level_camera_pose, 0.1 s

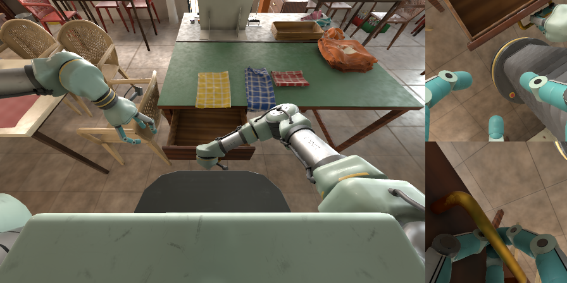R -19 702 310, 0 95 30, -87 15 -47, 0, tips 0 -8 147, 5 2 144, -4 0 146. L -252 429 306, 26 96 0, 96 -26 -1, 60, tips 0 38 147, 33 -19 147, -33 -19 147. Base. Head 0 58. Camera 1389, 0 85 53, 100 0 0
R495676327500595530413515453000t500500500i500500500m500500500 L437607326526596500596474499060t500500500i500500500m500500500 B500500500 E500500

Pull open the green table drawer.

R495676325500595530413515453043t500531476i469484471m536481463 E499499
